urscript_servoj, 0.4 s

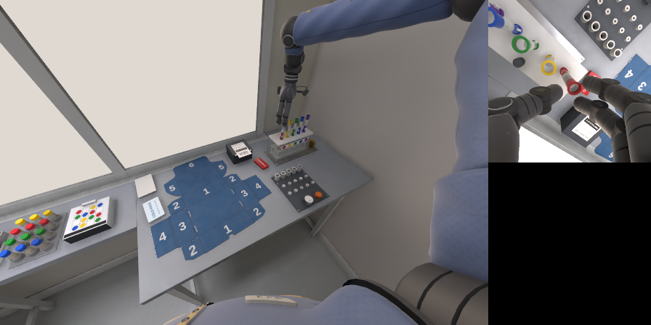R joints 124 34 -131 88 -74 35 -12, 827 -314 242, -13 4 -99, -84 52 14, 19, tips 0 -20 175, 15 26 178, -15 17 176. Torso joints 749. Base. Camera 139 -19 668, 70 -10 -71, -14 -99 0
servoj([2.1559, 0.5861, -2.2884, 1.5301, -1.2911, 0.6129, -0.2030])
rq_move(223)
set_thumb([0.000, -0.020, 0.175])
set_index([0.015, 0.026, 0.178])
set_middle([-0.015, 0.017, 0.176])
set_torso([0.749])
set_base([0.000, 0.000, 0.0000])

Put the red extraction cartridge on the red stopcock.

servoj([2.2027, 0.6018, -2.2810, 1.5831, -1.2913, 0.5729, -0.1669])
rq_move(214)
set_thumb([0.000, -0.024, 0.177])
set_index([0.015, 0.023, 0.178])
set_middle([-0.015, 0.023, 0.178])
set_base([0.000, 0.000, -0.0002])
